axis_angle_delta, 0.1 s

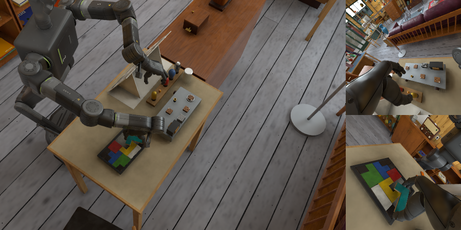R 515 -280 60, 0 -1 -100, -100 5 -1, 78, tips 15 2 125, 24 96 126, 6 96 125, -10 43 56, -22 42 51. L 554 -70 312, 0 0 -100, -94 -35 0, 61, tips 15 -9 124, 24 -85 125, 6 -85 126, -10 -41 66, -21 -39 59. Base. Camera 708 -929 1495, -2 51 -86, 97 22 10

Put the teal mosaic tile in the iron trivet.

right position: -1.5 1.1 -1.1; rotation: 0.01 0.02 -1.00 15.8; gripper: 6.4; thumb: 0.1 1.1 0.1; index: 0.0 -0.6 0.1; middle: 0.0 -0.6 0.0; ring: 0.0 -0.1 0.0; little: 0.0 0.0 0.0
left position: 0.0 0.0 0.0; gripper: 6.1; thumb: 0.0 0.0 0.0; index: 0.0 0.0 0.0; middle: 0.0 0.0 0.0; ring: 0.0 0.0 0.0; little: 0.0 0.0 0.0
base: 0.0 0.0 0.0
